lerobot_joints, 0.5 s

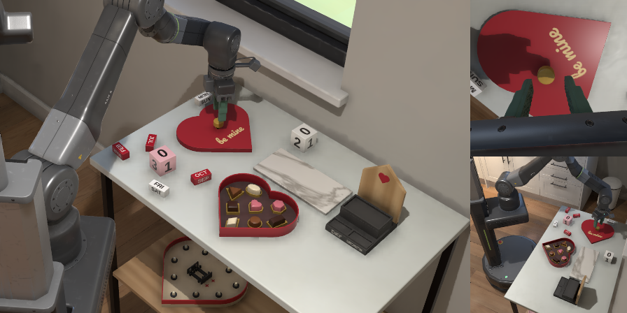R joints 27 59 61 0 60 46, 592 -343 74, -1 0 -100, -96 -30 1, 42. Torso joints 463. Base. Camera -1076 -381 1360, 76 -1 -65, 4 -100 6
{"j1.pos": 26.7, "j2.pos": 59.3, "j3.pos": 61.3, "j4.pos": -0.5, "j5.pos": 59.6, "j6.pos": 46.3, "grip.pos": 38, "t1.pos": 462.7, "forward.pos": 0.0, "left.pos": 0.0, "turn_left.pos": 0.0}

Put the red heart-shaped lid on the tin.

{"j1.pos": 26.6, "j2.pos": 60.3, "j3.pos": 61.1, "j4.pos": -0.3, "j5.pos": 58.4, "j6.pos": 45.9, "grip.pos": 38, "t1.pos": 462.7, "forward.pos": 0.0, "left.pos": 0.0, "turn_left.pos": 0.0}
